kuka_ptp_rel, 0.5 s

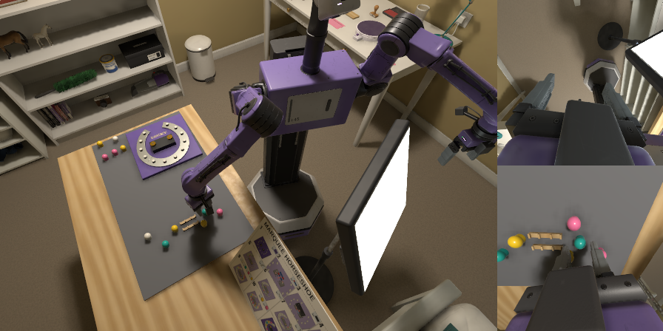R joints 127 -7 -47 124 84 -49 66, 325 -465 61, 0 1 -100, -54 84 0, 40. L joints 160 -16 -37 105 50 -81 -19, 439 391 306, 0 0 -100, 0 -100 0, 94. Torso joints 738. Base. Camera 834 -356 1060, -56 8 -83, 19 98 -3

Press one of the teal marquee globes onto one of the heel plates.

R: PTP_REL {A1 -3.56, A2 2.56, A3 2.52, A4 -1.55, A5 3.29, A6 3.75, A7 -4.08}
L: PTP_REL {A1 0.06, A2 0.03, A3 -0.05, A4 -0.08, A5 -0.01, A6 -0.15, A7 0.06}
SET_torso({t1 -0.9})
